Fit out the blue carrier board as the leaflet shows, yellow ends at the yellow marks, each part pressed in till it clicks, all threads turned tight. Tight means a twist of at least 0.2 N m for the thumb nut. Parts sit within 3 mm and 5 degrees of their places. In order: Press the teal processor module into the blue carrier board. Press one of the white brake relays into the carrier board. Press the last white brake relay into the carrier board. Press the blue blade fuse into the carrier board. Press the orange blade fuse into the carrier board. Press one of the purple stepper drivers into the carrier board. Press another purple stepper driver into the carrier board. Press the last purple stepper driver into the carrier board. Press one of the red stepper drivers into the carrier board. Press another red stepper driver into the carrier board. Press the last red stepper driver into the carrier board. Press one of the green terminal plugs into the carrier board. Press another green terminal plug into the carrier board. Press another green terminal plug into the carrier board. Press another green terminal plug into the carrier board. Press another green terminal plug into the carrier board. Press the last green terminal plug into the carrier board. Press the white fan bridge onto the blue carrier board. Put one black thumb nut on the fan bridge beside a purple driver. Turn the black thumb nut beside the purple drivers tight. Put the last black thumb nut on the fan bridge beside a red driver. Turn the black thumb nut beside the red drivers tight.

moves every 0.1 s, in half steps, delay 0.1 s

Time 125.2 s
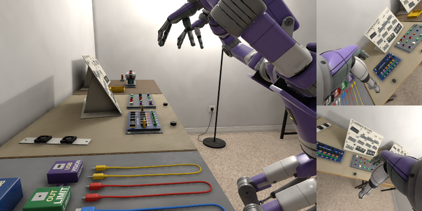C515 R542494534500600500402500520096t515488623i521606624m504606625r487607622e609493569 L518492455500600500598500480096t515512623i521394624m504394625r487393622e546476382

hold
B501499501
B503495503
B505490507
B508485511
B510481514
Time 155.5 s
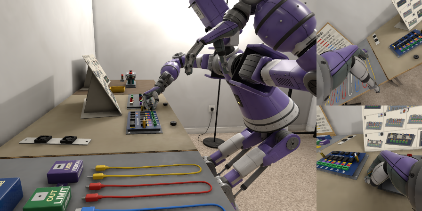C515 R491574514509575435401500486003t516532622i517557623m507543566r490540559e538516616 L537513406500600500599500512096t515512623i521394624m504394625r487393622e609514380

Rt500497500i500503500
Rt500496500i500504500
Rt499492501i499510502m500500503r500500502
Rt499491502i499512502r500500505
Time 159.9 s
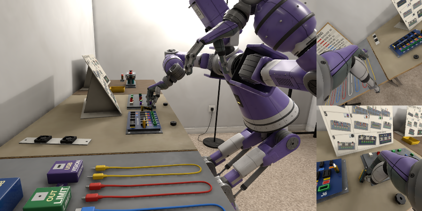C515 R491570522478590463414500551002t515534624i516559625m506543575r490540566e522511600 L537513406500600500599500512096t515512623i521394624m504394625r487393622e609514380

R500514502
R500512500
R500508500
R498506496
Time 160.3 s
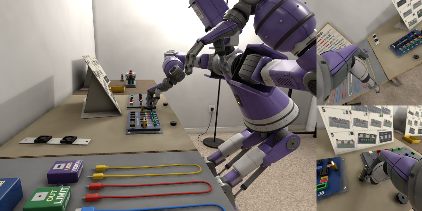C515 R491572522477590463414500551002t515534624i516559625m506543575r490540566e522513600 L537513406500600500599500512096t515512623i521394624m504394625r487393622e609514380

R496504494498498498500
R494504494498488500500
R492504494496476502500
R490504495494472502500
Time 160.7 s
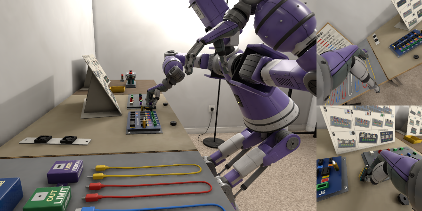C515 R490573521479590462412500548002t515534624i516559625m506543575r490540566e522513601 L537513406500600500599500512096t515512623i521394624m504394625r487393622e609514380

R490504497494470500500
R492506498494470500500e530496532
R492504496494468502500
R492504496494470502500
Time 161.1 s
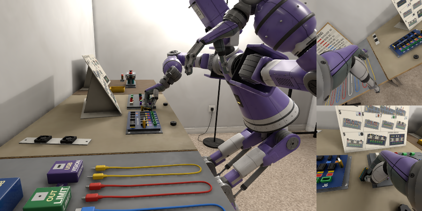C515 R488573520487589456404500529002t515534624i516559625m506543575r490540566e528512607 L537513406500600500599500512096t515512623i521394624m504394625r487393622e609514380

R492500496494470500500
R492500496494470500500
R492500496494470500500i499501500
R494500496494470500500
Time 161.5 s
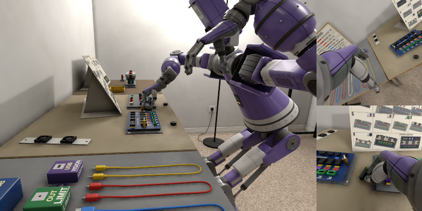C515 R487573519497587451400500507002t515534624i516559625m506543575r490540566e533512612 L537513406500600500599500512096t515512623i521394624m504394625r487393622e609514380

R494500494494474500500
R499500490496484500500
R505500486
R509500484
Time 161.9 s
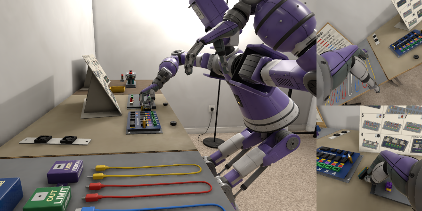C515 R487573518506585448401501489002t515534624i516559625m506544575r490540566e535512613 L537513406500600500599500512096t515512623i521394624m504394625r487393622e609514380

R509500484
R509500484
R509500484
R507500486e490492493
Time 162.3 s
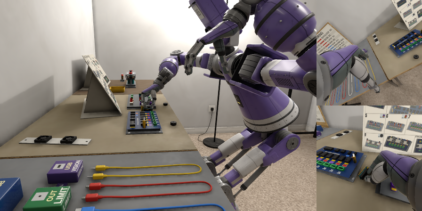C515 R489573514506585448401501489002t515534624i516559625m506544575r490540566e533512612 L537513406500600500599500512096t515512623i521394624m504394625r487393622e609514380

R507500488
R507500490
R504500494
R502500496
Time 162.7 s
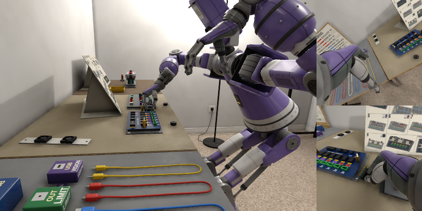C515 R490573512506585448401500489002t515534624i516559625m506544575r490540566e531512610 L537513406500600500599500512096t515512623i521394624m504394625r487393622e609514380

hold
hold
hold
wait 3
R498500500500488500500
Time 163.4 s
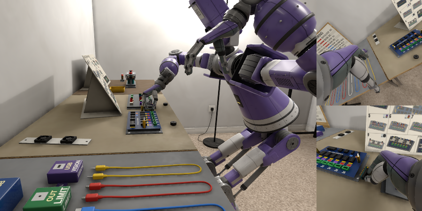C515 R490573511506585448401501489002t515534624i516559625m506544575r490540566e530512610 L537513406500600500599500512096t515512623i521394624m504394625r487393622e609514380

R498500498500478500500
R498496498500482500500
R500494496
R500494496
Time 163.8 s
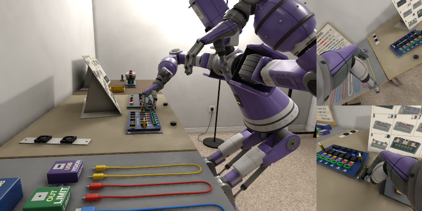C515 R490573511512585449402501478002t515534624i516559625m506544575r490540566e531510610 L537513406500600500599500512096t515512623i521394624m504394625r487393622e609514380

R500492496
R500492496
R502494494
R500494492
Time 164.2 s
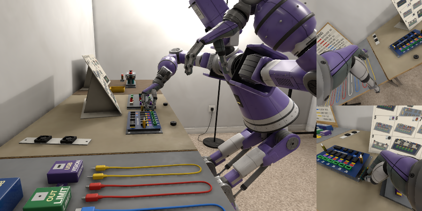C515 R490571510512585449403501478002t515534624i516559625m506544575r490540566e531509609 L537513406500600500599500512096t515512623i521394624m504394625r487393622e609514380

R500494492
R500496492
R502496492
R500498494
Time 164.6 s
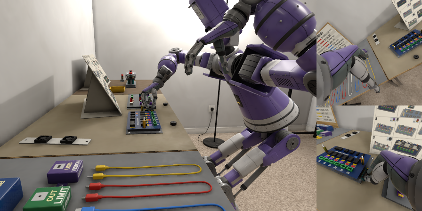C515 R490570509512585449402501478002t515534624i516559625m506544575r490540566e530509608 L537513406500600500599500512096t515512623i521394624m504394625r487393622e609514380

R500498494
R500498494
R500498494
R500498494
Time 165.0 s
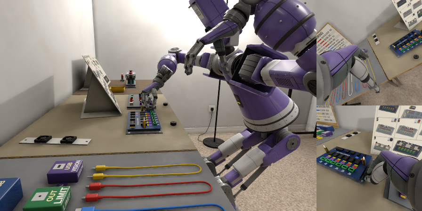C515 R491570507512585449402501478002t515534624i516559625m506544575r490540566e529508607 L537513406500600500599500512096t515512623i521394624m504394625r487393622e609514380

R500498494
R500500494
R500500496
hold
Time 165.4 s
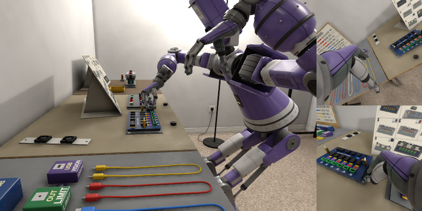C515 R491569506512585449402501478002t515534624i516559625m506544575r490540566e528508607 L537513406500600500599500512096t515512623i521394624m504394625r487393622e609514380

hold
hold
Rt501501500
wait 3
R492498498500504502500
R480494497500506502500
R466496494500510500500
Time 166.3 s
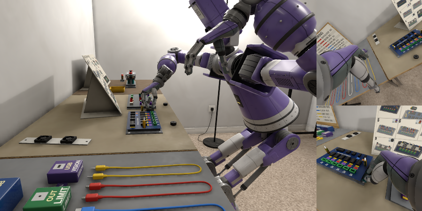C515 R490569506511585449402500479002t515535624i516559625m506544575r490540566e527508606 L537513406500600500599500512096t515512623i521394624m504394625r487393622e609514380

R454498494500514500500
R452502491500514500500e479496475
R456504492500514500500t500499500
R468510494
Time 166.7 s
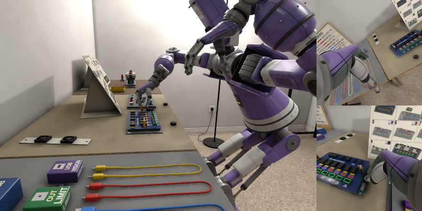C515 R481569504507585448401500487001t515535624i516559625m506544575r490540566e524508602 L537513406500600500599500512096t515512623i521394624m504394625r487393622e609514380

R482516497500504500500
R492516498
R500514498
R504510498
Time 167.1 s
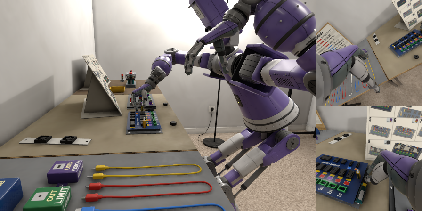C515 R477571503505585448400500491002t515534624i516559625m506544575r490540566e522509600 L537513406500600500599500512096t515512623i521394624m504394625r487393622e609514380

R508504500
R512500503
R516500503
R518500501
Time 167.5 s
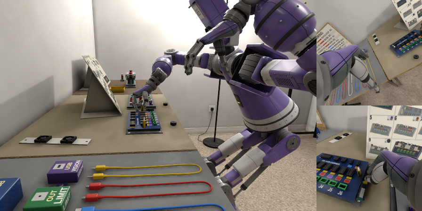C515 R478573503505585448400500491002t515534624i516559625m506544575r490540566e522511600 L537513406500600500599500512096t515512623i521394624m504394625r487393622e609514380

R520500501
R522500503
R524500503
R526500503
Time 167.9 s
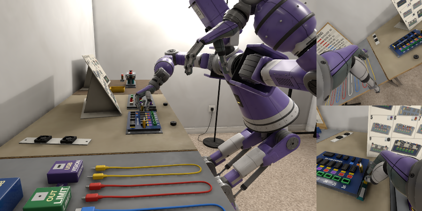C515 R482573504505585448400500491002t515534624i516559625m506544575r490540566e523511602 L537513406500600500599500512096t515512623i521394624m504394625r487393622e609514380

R526500503
R524500503e506500506
R524500501e504496504
R522500501
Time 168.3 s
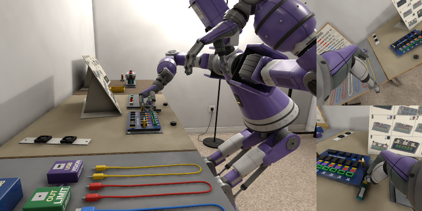C515 R488573505505585448400500491002t515534624i516559625m506544575r490540566e525512603 L537513406500600500599500512096t515512623i521394624m504394625r487393622e609514380

R520500503
R516502503
R514502501
R512500501
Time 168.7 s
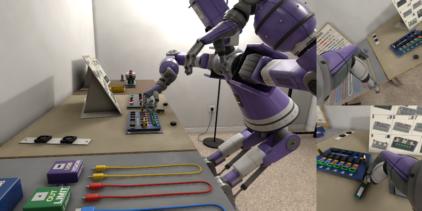C515 R492573505505585448400500491002t515534624i516559625m506544575r490540566e525512604 L537513406500600500599500512096t515512623i521394624m504394625r487393622e609514380

hold
R498494502
R492486504
R496470506
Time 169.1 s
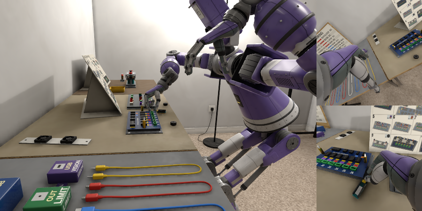C515 R493572505505585448400500491002t515534624i516559625m506544575r490540566e526512605 L537513406500600500599500512096t515512623i521394624m504394625r487393622e609514380

R502458508
R506460508
R504474506
R502490502
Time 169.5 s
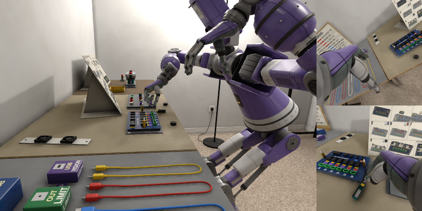C515 R493565507505585448400500491002t515534624i516559625m506544575r490540566e528508607 L537513406500600500599500512096t515512623i521394624m504394625r487393622e609514380

R500496500
hold
hold
hold
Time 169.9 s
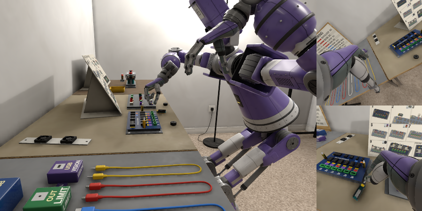C515 R493563507505585448400500491002t515534624i516559625m506544575r490540566e529508607 L537513406500600500599500512096t515512623i521394624m504394625r487393622e609514380

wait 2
Rt500499500i500502500
Rt499489502i499513502m500501510
Rt499473503i501524503m499509531
Rt500464501i504537500m499537547
Rt501465497i505529498m499558539
Rt501477496i507522497m501552520
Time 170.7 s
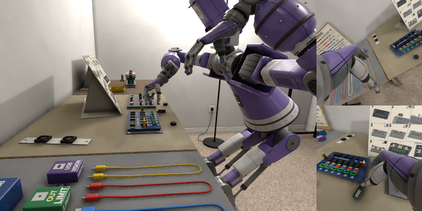C515 R493563507505585448400500491041t514511627i516583628m505552605r490540566e529508607 L537513406500600500599500512096t515512623i521394624m504394625r487393622e609514380

Ri505512498
Rm501512499
hold
hold
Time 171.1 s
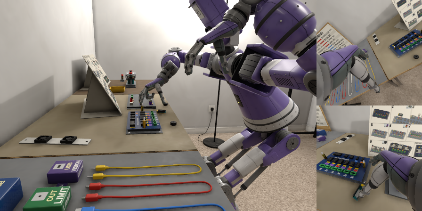C515 R493563507505585448400500491096t515489623i523606624m506604626r490540566e529508607 L537513406500600500599500512096t515512623i521394624m504394625r487393622e609514380

hold
R504500498502512498500t500509501i500495500m500494500e489490487
R508500496506524494500t500515501i500489500m500488500
R510502495509530490500t500515501i500489500m500487500
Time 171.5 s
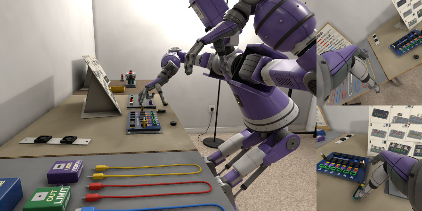C515 R493563507503585448400501495096t515490623i523603625m506605625r490540566e528507607 L537513406500600500599500512096t515512623i521394624m504394625r487393622e609514380

R510502495509534490500t500513500m500487500
R512500495510536493500t500513500i500493499m500488500
R512500495510536493500t500513500i500488500m500488500
R512500495511536491500t500507500i500487500m500488500
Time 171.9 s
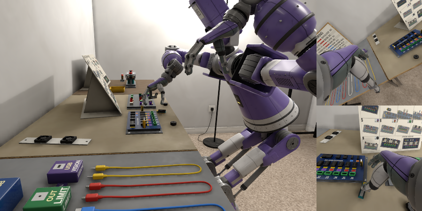C515 R496564506497588454402507519067t515508624i523591625m506589625r490540566e521504598 L537513406500600500599500512096t515512623i521394624m504394625r487393622e609514380

R512502495511534491500t500504500i500494500m501495500
R512500495511534491500t500502500i500495500m501496500e473478438
R510500493509534490500i500499500m500499500r500500499 Le500500500
R510500493509536490500t500506500i500496500m500497500r500500497
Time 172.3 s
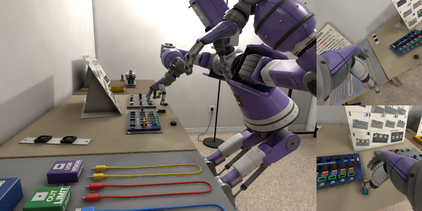C515 R498564506492592461411511544048t515516624i523580625m507579625r490540566e514501585 L537513406500600500599500512096t515512623i521394624m504394625r487393622e609514380

R510500495511536491500t500499500i501500500m499500500r500500499
R512504495511536489500t500504500i500497500m500497500
R510502493509534490500t500498500i500499500m500500501r500500502
R512502493509534490500i500499500m501500500r500500501e491490445
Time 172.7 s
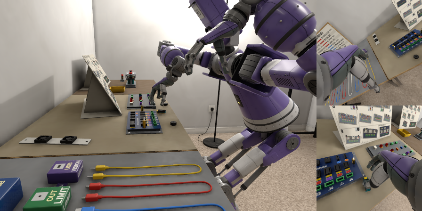C515 R500564505490595470427513567044t515518624i524577625m506577625r490540565e510498573 L537513406500600500599500512096t515512623i521394624m504394625r487393622e609514380

R512502495511534491500m500501500e495478448
R510500495511534491500e501468446
R508500494509536490500e505466448
R508502494509536490500
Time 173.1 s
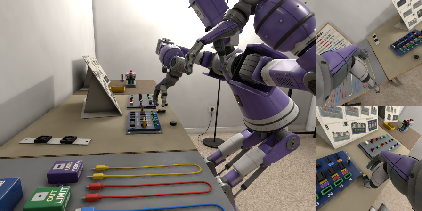C515 R503565504490597479447512584044t515517624i524576625m506577625r490540566e509494562 L537513406500600500599500512096t515512623i521394624m504394625r487393622e609514380

R508502494509534490500
R506502496509534490500
R502504496509534490500
R502504498511534491500e502496466
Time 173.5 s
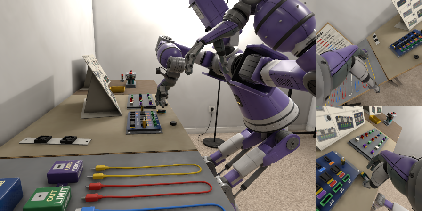C515 R504565503492599488472510595044t515517624i524576625m506577625r490540566e509493554 L537513406500600500599500512096t515512623i521394624m504394625r487393622e609514380

R500504498510532493500e506484468
R498502498508532492500
R498504498506530492500
R498504500506526492500
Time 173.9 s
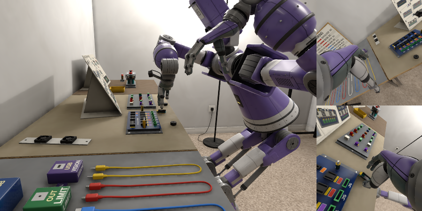C515 R505566503497600497499503600044t515517624i524576625m506577625r490540566e509493546 L537513406500600500599500512096t515512623i521394624m504394625r487393622e609514380

R500502500504520494500
R500500500
hold
R500500500500500500500
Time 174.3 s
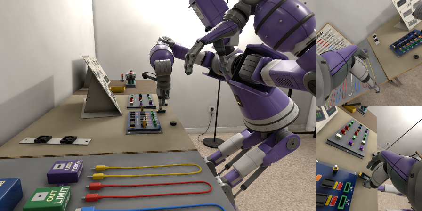C515 R505566503500600500511500599044t515517624i524576625m506577625r490540566e509495545 L537513406500600500599500512096t515512623i521394624m504394625r487393622e609514380

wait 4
R500508500500502500500t500505500i500495500m500495500
R500514500500504500500
R500520500t500505500i500495500m500495500
R500522500500502500500t500503500i500499500m500499500
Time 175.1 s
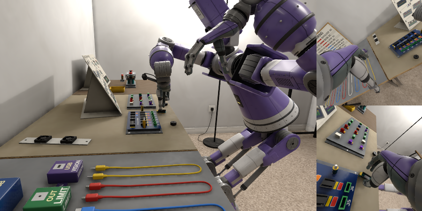C515 R505568503500600500513500599036t515521624i524572625m506573625r490540566e509496545 L537513406500600500599500512096t515512623i521394624m504394625r487393622e609514380

R500518500t500508499i500497500m500497499r500500498
R500512500t500503500i500497500m500496500r499500500
R500508500t500504500i500495500m500495500r500500501
R500506500t500503500i500495500r500500501
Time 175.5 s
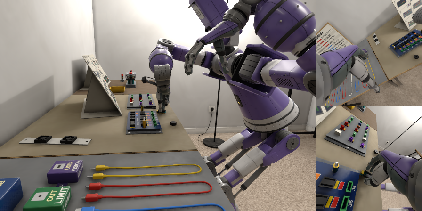C515 R505572503500600500514500599027t515526624i524569625m506569625r490540565e508498545 L537513406500600500599500512096t515512623i521394624m504394625r487393622e609514380

Ri500495500m500495500
R502502500t500504500i500495500m500495500
Rt500503500i500495500m500495500
Rt500503500i500495500m500495500
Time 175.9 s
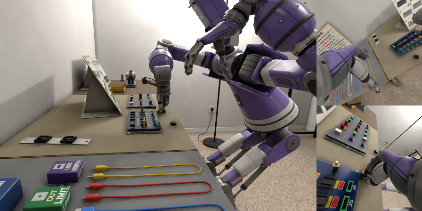C515 R505572503500600500514500599018t515530624i524563625m506563625r490540566e508498545 L537513406500600500599500512096t515512623i521394624m504394625r487393622e609514380

Rt499499500i500495500m500495500
Rt500501500i500499500m500499500
R500498500t500507498i499498499m500499499r500500499
R500486500t501513496i499498498m500498498r500500497
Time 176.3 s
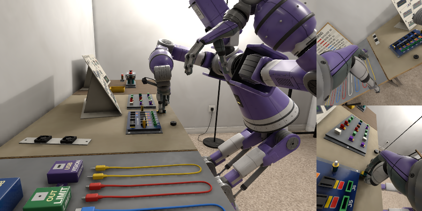C515 R505572503500600500514500599016t515529625i524560626m506560626r490540566e508498545 L537513406500600500599500512096t515512623i521394624m504394625r487393622e609514380

R498470498t501513496i499496498m500496498
R495452490t501511497i499494498m500495498r500500497e508470494
R489442481m500494498r500500497e513462487
R485450475502490500500e515462475
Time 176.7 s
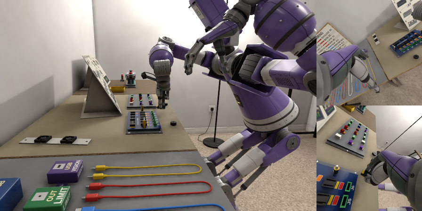C515 R504564502500600500514500599014t515532624i524561625m506561625r490540563e509495545 L537513406500600500599500512096t515512623i521394624m504394625r487393622e609514380

R483468473502480500500r500500497e516468469
R482478471500472500500e514476471
R482486469500466500500r500501497e509488474
R482490467500462500500e507494476
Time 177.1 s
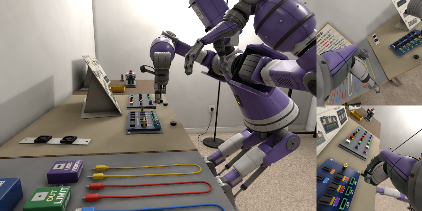C515 R500558496500600500498500600014t515532624i524560625m507561625r490540559e512488539 L537513406500600500599500512096t515512623i521394624m504394625r487393622e609514380

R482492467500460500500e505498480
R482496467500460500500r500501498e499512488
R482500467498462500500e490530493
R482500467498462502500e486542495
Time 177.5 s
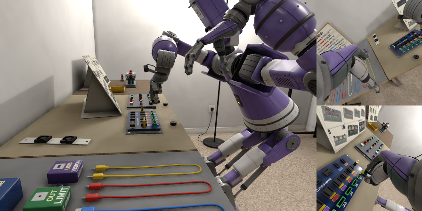C515 R496556489501600501469499595014t515532624i524560625m507561625r490542557e513488535 L537513406500600500599500512096t515512623i521394624m504394625r487393622e609514380

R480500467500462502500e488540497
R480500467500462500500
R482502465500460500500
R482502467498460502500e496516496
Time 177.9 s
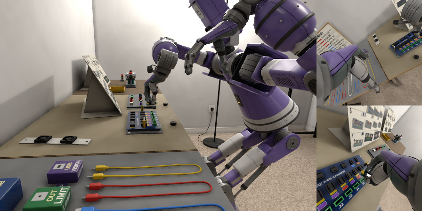C515 R492556481501600501443500582014t515532624i523560625m507561625r490542556e511495533 L537513406500600500599500512096t515512623i521394624m504394625r487393622e609514380

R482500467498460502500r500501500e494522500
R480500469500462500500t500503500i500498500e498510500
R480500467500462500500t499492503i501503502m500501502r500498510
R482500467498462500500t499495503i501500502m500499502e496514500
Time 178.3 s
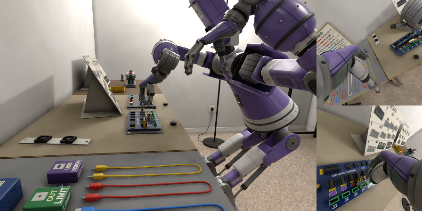C515 R488557474501600501422500562000t516542621i523555624m506556623r490543556e510498532 L537513406500600500599500512096t515512623i521394624m504394625r487393622e610514380

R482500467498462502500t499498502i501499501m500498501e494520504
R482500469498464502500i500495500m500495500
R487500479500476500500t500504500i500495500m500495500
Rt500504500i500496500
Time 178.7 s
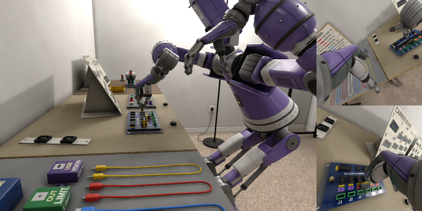C515 R484556467500600500408500539000t515538624i524553625m506553625r490540566e510500532 L537513406500600500599500512096t515512623i521394624m504394625r487393622e609514380

Rt500504500
R500500500500500500500t500502500
Rt499499501i500504501m500499499
Rt499485503i500519504m499492489
Rt500475503i498537503m499487471
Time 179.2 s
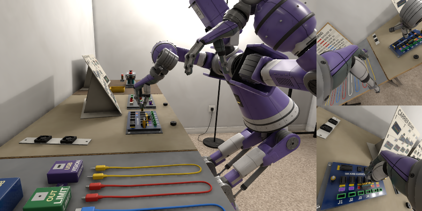C515 R484557467500600501407500538000t515540625i524552626m506551625r490540566e510500532 L537513406500600500599500512096t515512623i521394624m504394625r487393622e609514380

Rt500455499i495542499m499491457
Rt501463497i491536494m501501461
Rt500471495m501504480
hold
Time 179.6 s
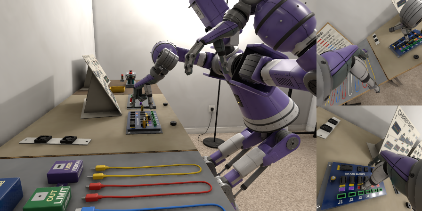C515 R484557467500600501407500538051t515501626i520595627m505540583r490540566e510500532 L537513406500600500599500512096t515512623i521394624m504394625r487393622e609514380

Ri499504499m500501498
Ri499501500
Ri500501500
Rt501504501i500496501
R504504502500492500500t500512502i500487502
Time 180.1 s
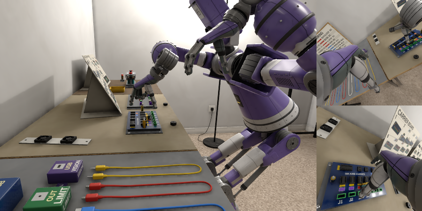C515 R484557467500600501407500538071t515488623i515606624m506543575r490540566e510500532 L537513406500600500599500512096t515512623i521394624m504394625r487393622e609514380

R508508504500482500500t500517502i500482502
R510510509500474500500t500514501i500485501
R512512509500468500500t500510500i500488500
R512514509498466500500t500509500i500489500
